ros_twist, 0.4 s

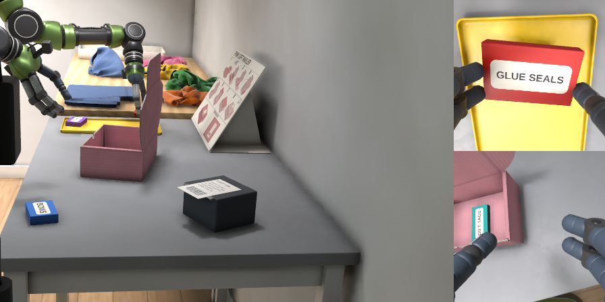R 510 -172 988, 62 20 -76, 0 -97 -26, 60, tips 0 -39 146, 12 37 146, -12 38 147. L 576 431 855, 16 7 -99, 13 -99 -5, 80, tips 0 49 145, 12 -48 147, -12 -48 146. Base. Camera 953 -1481 1284, -4 96 -28, 100 6 7

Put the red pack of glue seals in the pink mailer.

right_twist: {linear: {x: 0.000, y: 0.000, z: 0.000}, angular: {x: 0.00, y: 0.00, z: 0.00}}
right_gripper: {position: 0.060}
right_thumb: {thumb_x: 0.000, thumb_y: 0.000, thumb_z: 0.000}
right_index: {index_x: 0.000, index_y: 0.000, index_z: 0.000}
right_middle: {middle_x: 0.000, middle_y: 0.000, middle_z: 0.000}
left_twist: {linear: {x: -0.011, y: -0.095, z: 0.115}, angular: {x: 0.18, y: -0.52, z: -0.03}}
left_gripper: {position: 0.065}
left_thumb: {thumb_x: 0.000, thumb_y: 0.000, thumb_z: 0.000}
left_index: {index_x: 0.000, index_y: 0.000, index_z: 0.000}
left_middle: {middle_x: 0.000, middle_y: 0.000, middle_z: 0.000}
cmd_vel: {linear: {x: 0.000, y: 0.000}, angular: {z: 0.000}}
